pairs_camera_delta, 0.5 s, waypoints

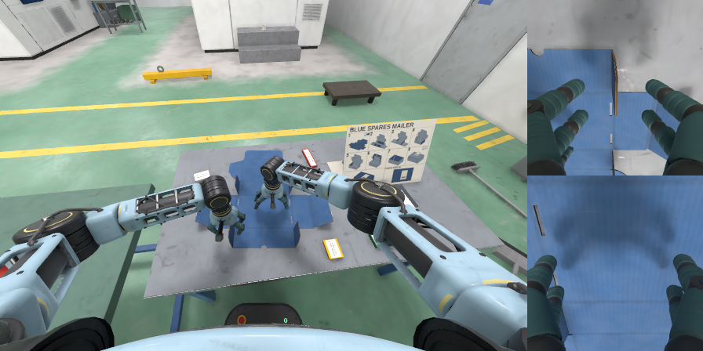R 33 119 755, 0 64 77, -100 0 0, 112, tips 19 -66 131, 19 66 131, -19 66 131, -19 -66 131. L -125 185 628, -1 64 77, -100 0 -1, 59, tips 19 38 131, 19 -38 131, -19 -38 131, -19 38 131. Base. Head 0 50. Camera 705, 0 -64 -77

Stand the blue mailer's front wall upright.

R: position x=+1 y=+16 z=+18 rotation rx=+0.2 ry=+0.0 rz=+0.0 thumb thumb_x=+0 thumb_y=+0 thumb_z=+0 index index_x=+0 index_y=+0 index_z=+0 middle middle_x=+0 middle_y=+1 middle_z=+0 ring ring_x=+0 ring_y=+0 ring_z=+0 | L: position x=+2 y=+9 z=+11 rotation rx=-0.1 ry=+0.1 rz=-0.1 grip=+1 thumb thumb_x=+0 thumb_y=+1 thumb_z=+0 index index_x=+0 index_y=+0 index_z=+0 middle middle_x=+0 middle_y=+0 middle_z=+0 ring ring_x=+0 ring_y=+0 ring_z=+0 | base forward=+0 left=+0 turn_left=+0.0
